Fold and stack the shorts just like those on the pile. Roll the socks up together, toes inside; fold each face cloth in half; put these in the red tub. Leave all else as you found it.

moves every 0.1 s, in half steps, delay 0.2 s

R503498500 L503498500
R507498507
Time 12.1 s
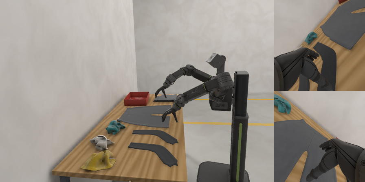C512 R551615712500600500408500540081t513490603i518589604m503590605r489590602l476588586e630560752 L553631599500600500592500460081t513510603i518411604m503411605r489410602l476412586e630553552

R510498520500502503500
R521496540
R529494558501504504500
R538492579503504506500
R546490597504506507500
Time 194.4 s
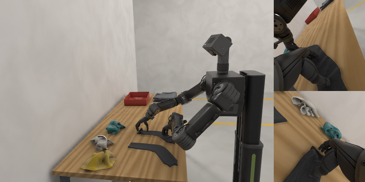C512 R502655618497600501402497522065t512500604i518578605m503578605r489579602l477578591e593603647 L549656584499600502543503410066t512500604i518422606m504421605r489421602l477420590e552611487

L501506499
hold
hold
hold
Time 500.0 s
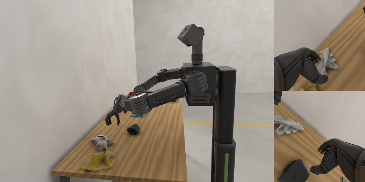C512 R477618623500600500404500529049t512508605i518570605m503570605r489571602l477572592e553556667 L454617568505599509590500457050t512492604i518430605m503430605r489429602l477427592e500561483

R468504445500492503500t500503500r500498500l500498500 L505482435523496490500
R462506435500492503500t500507499i500495499m500497499r500497500l500497500 L506478424527496488500
R458508427500490503500t500499500i500499500m500499500 L506476418532494487500
R456512426501490504500t500504500i500497500m500498500r500496500l500497500e446514447 L506474415533494486500
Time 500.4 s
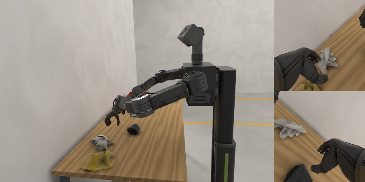C512 R472619616499600500403499525043t512513605i518568605m503568605r489568602l477569592e547558663 L454615560509598520591500458050t512492604i518430605m503430605r489429602l477427592e503561473

R456514426501490504500t500500501m500498500r500498500l500499500e446512444 L508472414535494484500
R456518429501490504500t500502500i500499500m500499500r500497500l500497500e449514441 L508470414535494484500
R458520430500490503500t500507499i500496500m500498500e453518440 L506468415536492486500
R459522432500490503500t500502500m500496500r500497500l500497500e457520439 L508468417539490486500i500499500r500499500
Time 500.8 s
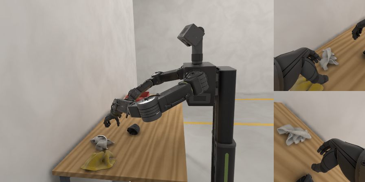C512 R465621604498600501402498520038t513515605i518565605m503566605r489565603l477566592e539560654 L455611547516591537592500461050t512492604i518430605m503430605r489429602l477427592e510560458

R460528436500492503500t500504499i500498500m500499500e459520437 L509470421540488487500
R462534438500494503500t500499500i500498500m500498500 L509468424540488487500m500499500
R464542441500494503500t500501500l500499500 L511470427540488487500
R466550442500494503500t500506499i500496499m500498499r500499500l500499500 L510468428540486487500t500501500l500499500
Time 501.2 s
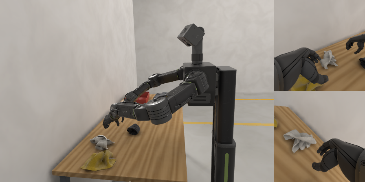C512 R458626594497600501401497515031t513519604i518562605m503564605r489562603l477564592e532563645 L456606535519580556594501467050t512492604i518429605m503430605r489429602l477427592e519559447

R467556446500494503500t500499500i500499500m500499500 L510468431540486487500
R471558451500494503500t500504500i500498500m500499500r500499500l500499500 L508468435539486489500
R475558458t500497501i500500501m500499501 L508468444536488489500
R477552464500496503500t500502500i500499500m500500501r500499500l500499500 L508472452532490490500i500499500
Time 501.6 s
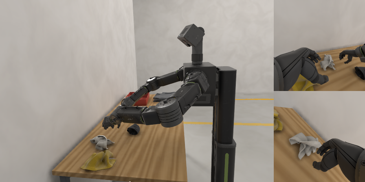C512 R452634585496600501401496512028t513521604i518560605m503562605r489561603l477563592e528568634 L457601524519565573596501474051t512493604i518429605m503429605r489429602l477426592e529559439

R483544472t500497500i500501500m500498500 L507476463526492493500
R490532480500498503500t500498500 L505482473520494495500
R495520488 L505488485
hold
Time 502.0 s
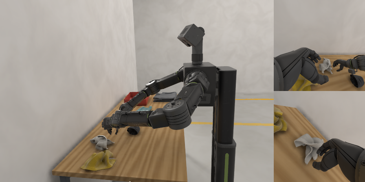C512 R449642579495600501401495511028t513520604i518560605m503561605r489560602l477562592e527573626 L458597518518552583598500479052t512493604i518428605m503429605r489429602l477426592e534560436

Ri500499500
hold
hold
hold
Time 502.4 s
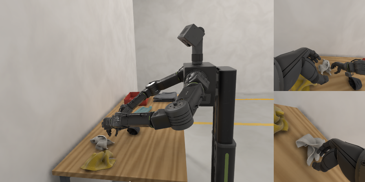C512 R448643579495600501401495510028t512519604i518559605m503560605r489560602l477562592e527574625 L458596517518550585598500479052t512493604i518428605m503429605r489429602l477426592e535560435

hold
L504498504
R503498503 L505498506
hold
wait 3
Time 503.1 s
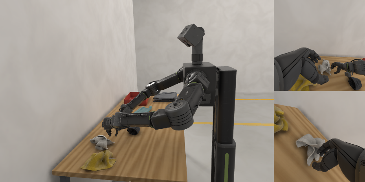C512 R448643579495600501401495510028t512519604i518559605m503560605r489560602l477562592e527574625 L458596517518550585598500479052t512493604i518428605m503429605r489429602l477426592e535560435

R503502503
R503506506
R504512507
R504518507500498500500
R502524509e502506490
R502528509
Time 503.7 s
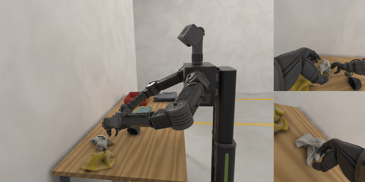C512 R448644579495600501401495510028t512519604i518559605m503560605r489560602l477562592e527575625 L459596517518550585598500479052t512493604i518428605m503429605r489429602l477426592e535560435

R501530507
R503532506
R503534503
R503534503
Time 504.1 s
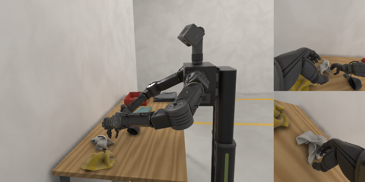C512 R448649580495600501401495509028t512519604i518559605m503560605r489560602l477562592e528576623 L459596517518550585598500479052t512493604i518428605m503429605r489429602l477426592e535560435

R503530500
R501526499
R503522497
R503516497
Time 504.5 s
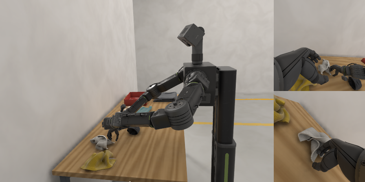C512 R448654581495600501401495509028t512519604i518559605m503560605r489560602l477562592e528579620 L459596517518550585598500479052t512493604i518428605m503429605r489429602l477426592e535560435

hold
hold
hold
hold
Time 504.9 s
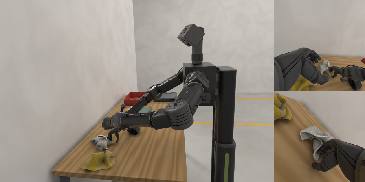C512 R448657580495600501401495509028t512519604i518559605m503560605r489560602l477562592e529580618 L459596517518550585598500479052t512493604i518428605m503429605r489429602l477426592e535560435

hold
R503500500
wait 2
R501500501t500502500i500499500m500498500r500498500l500498500
R501502501t500505500i500498500m500499500r500494500l500494500
R500502500t500502500m500498500r500497500l500498500
R500500500t500502500m500499500r500495500l500495500
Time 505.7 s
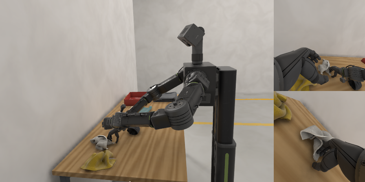C512 R448657580495600501401495509027t513520604i518559605m503559605r489559602l477561592e529581618 L459596517518550585598500479052t512493604i518428605m503429605r489429602l477426592e535560435

R499500499t501506498i500496499m500497499r500496500l500496500
R497500500t500502500i500497500m500496500r500499500l500498500
Rt500503499i500498500m500499500r500498500l500498500
R499500501t500507499i500497500m500499500
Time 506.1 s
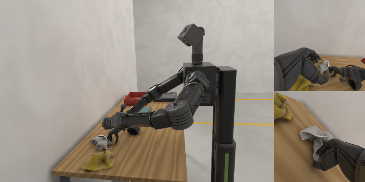C512 R447658580495600501401495509019t513525604i517556605m503557605r489553603l476555592e528581617 L459596517518550585598500479052t512493604i518428605m503429605r489429602l477426592e535560435

R499500501t501513496i500494498m500497499r500497500l500497500
R497500500i500494498
Rt501509497i500494498m500497499r500498500
R499498499m500498500l501498500
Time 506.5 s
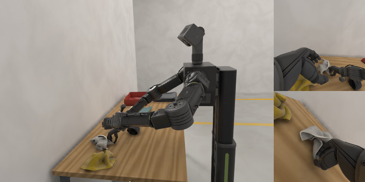C512 R447658580495600501401495509008t513533602i517552604m503554604r489552603l476553592e528581616 L459596517518550585598500479052t512493604i518428605m503429605r489429602l477426592e535560435

R499498499
R499500499r500499500
R497500500i500495499m500499500
Rr500498500l500499500
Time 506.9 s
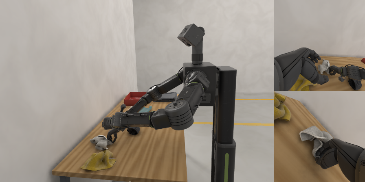C512 R446658579495600501401495509002t512537601i518551604m503552604r489550603l477551592e528581615 L459596517518550585598500479052t512493604i518428605m503429605r489429602l477426592e535560435

R499500501t502504499m500499500
Ri499495499l500499500
Rm500499500l500499500
R501498501i499495499r500499500
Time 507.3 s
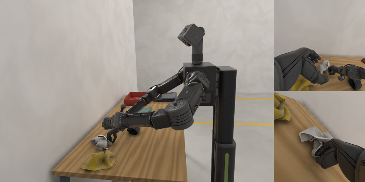C512 R445658579495600501401495509001t512537601i518550604m503550604r489548603l477550592e528581613 L459596517518550585598500479052t512493604i518428605m503429605r489429602l477426592e535560435

Rt502505498m500499500l500499500
R503500500i500494498l500499500
Rt502506498r500499500
Rm500499500l500499500
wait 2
R501490501
R499482501r500499500
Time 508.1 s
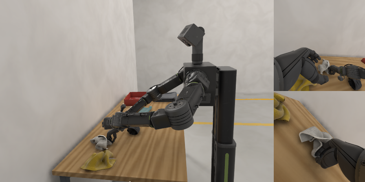C512 R445658579495600501401495510000t512536601i518549605m503549604r489547603l477548592e528581613 L459596517518550585598500479052t512493604i518428605m503429605r489429602l477426592e535560435

R497466503503500500500
R494454503506500500500m500499500
R494438503506500500500
R493428501508500500500t502506498l500499500
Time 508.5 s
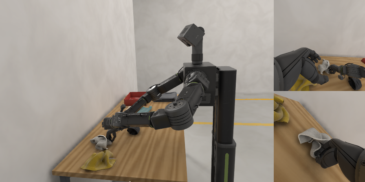C512 R444654579495600502401495509000t512537601i518549605m503549604r489546603l477548592e527579615 L458596517518550585598500479052t512493604i518428605m503429605r489429602l477426592e535560435

R493420501508500500500
R493418504508500500500i499493498
R493416504508500500500m500499499e487454518
R496416504508500500500e485452516
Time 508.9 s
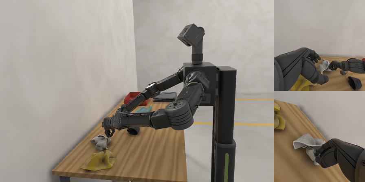C512 R443642579494600506401494509000t513537601i518550605m503549604r489546603l477547592e525574619 L459596517518550585598500479052t512493604i518428605m503429605r489429602l477426592e535560435

R498416504510500502500t501506498r500499500e487452515
R500416506508500503500m500499500e488454516
R500418506508500503500
R500418508508500503500
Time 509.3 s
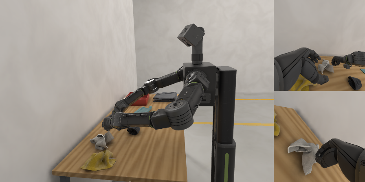C512 R442630580494599511401493509000t513538601i517549605m503548604r489545603l477547592e523566622 L458596517518550585598500479052t512493604i518428605m503429605r489429602l477426592e535560435

R500418508508500500500l500499500
R501416510508498500500
R502416509507498502500
R504418510508498503500
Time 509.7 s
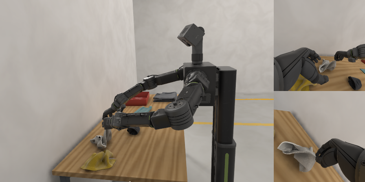C512 R441617581492599516401491508000t513538601i517549605m503548604r489545603l477547592e522560624 L459596517518550585598500479052t512493604i518428605m503429605r489429602l477426592e535560435

R502418511508500503500e495454510
R502418511508500503500
R505418512508500503500
R505416512508500503500
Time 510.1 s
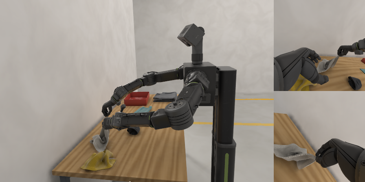C512 R441604583491598520401489507000t512538601i517549605m503548604r489545603l477546592e522553627 L459596517518550585598500479052t512493604i518428605m503429605r489429602l477426592e535560435

R507416513510500502500i500492498e498446507
R507418513510500502500e499434501
R508418514508500500500m500498500e503420503
R509418513507500502500t502507497r500499500e504420502
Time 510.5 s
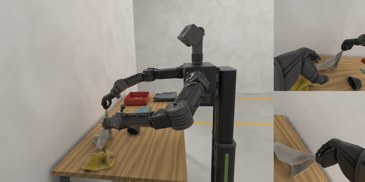C512 R441592585489596525401487506000t513538602i518549605m503548604r489545603l477546592e521545629 L458596517518550585598500479052t512493604i518428605m503429605r489429602l477426592e535560435

R512418516507500502500e507414499
R516420515507500502500i499492497l500499500e513410499
R519420518507500502500m500499499e517406498
R522420518508500500500e523404495
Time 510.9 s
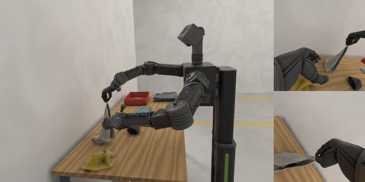C512 R443579587488595528401486506000t513538602i518548605m503547604r489544603l477546592e523531629 L459596517518550585598500479052t512493604i518428605m503429605r489429602l477426592e535560435

R526422519508500500500e528408498
R529422520510500502500e530416497
R532424520e534418499
R533426521507500502500e535426500
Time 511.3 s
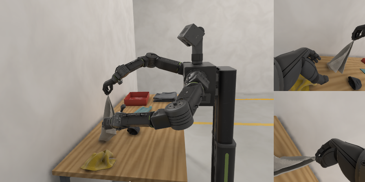C512 R446567589487594533401485505000t513538602i518548605m503547604r489544603l477545592e527517629 L459596517518550585598500479052t512493604i518428605m503429605r489429602l477426592e535560435

R536426524507500502500
R537428523507500502500e537442507
R540428523507500502500e539440504
R540428523507500502500e541444506
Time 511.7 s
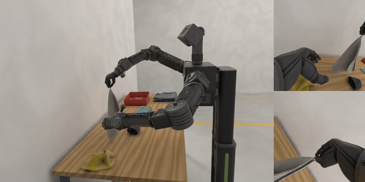C512 R451556593486592536401483504000t513538602i518548605m503547604r489544603l477545592e533506631 L459596517518550585598500479052t512493604i518428605m503429605r489429602l477426592e535560435

R543430523508500500500e544448506
R543432523508500500500e547446503
R540438523507500502500e544452503
R537446520e538462506
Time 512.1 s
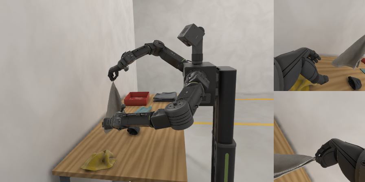C512 R457545596485590540402482503000t513538602i518548605m503547604r489544603l477545592e540496632 L459596517518550585598500479052t512493604i518428605m503429605r489429602l477426592e535560435

R530456518504500502500
R523468514
R517478509503500500500
R510488505
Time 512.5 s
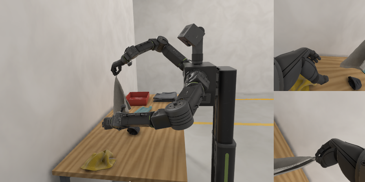C512 R461537599484589542402481502000t513538602i518548605m503547604r489544603l477545592e545491633 L459596517518550585598500479052t512493604i518428605m503429605r489429602l477426592e535560435

hold
hold
hold
hold
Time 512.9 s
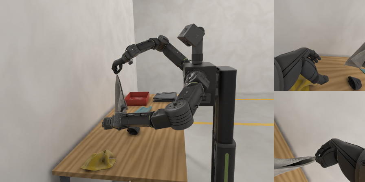C512 R462536599484589543402481502000t513538602i518548605m503546604r489544603l477545592e546491633 L458596517518550585598500479052t512493604i518428605m503429605r489429602l477426592e535560435

hold
hold
hold
hold
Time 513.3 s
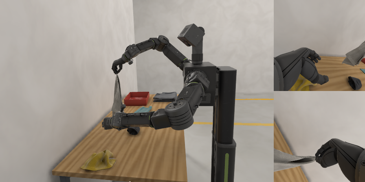C512 R462536599484589543402481502000t513538602i518548605m503546604r489544603l477545592e546491633 L459596517518550585598500479052t512493604i518428605m503429605r489429602l477426592e535560435

hold
hold
hold
hold
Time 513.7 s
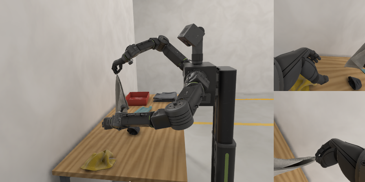C512 R462536599484589543402482502000t513538602i518548605m503546604r489544603l477545592e546491633 L459596517518550585598500479052t512493604i518428605m503429605r489429602l477426592e535560435

hold
hold
hold
hold
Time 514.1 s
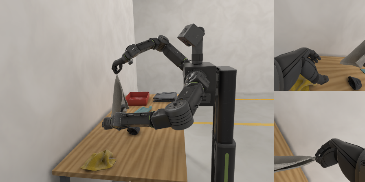C512 R462536599484589543402482502000t513538602i518548605m503546604r489544603l477545592e546491633 L459596517518550585598500479052t512493604i518428605m503429605r489429602l477426592e535560435

hold
hold
hold
hold
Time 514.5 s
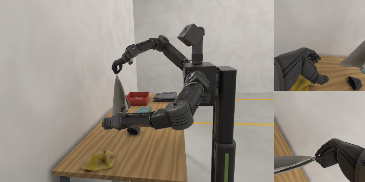C512 R462536599484589543402482502000t513538602i518548605m503546604r489544603l477545592e546491633 L459596517518550585598500479052t512493604i518428605m503429605r489429602l477426592e535560435

hold
hold
hold
hold
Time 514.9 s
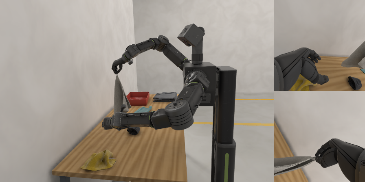C512 R462536599484589543402482502000t513538602i518548605m503546604r489544603l477545592e546491633 L459596517518550585598500479052t512493604i518428605m503429605r489429602l477426592e535560435

hold
hold
hold
hold
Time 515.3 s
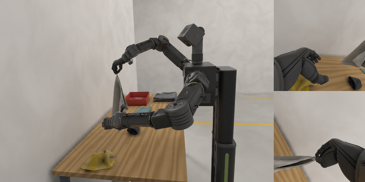C512 R462536599484589543402482502000t513538602i518548605m503546604r489544603l477545592e546491633 L459596517518550585598500479052t512493604i518428605m503429605r489429602l477426592e535560435

hold
hold
hold
hold
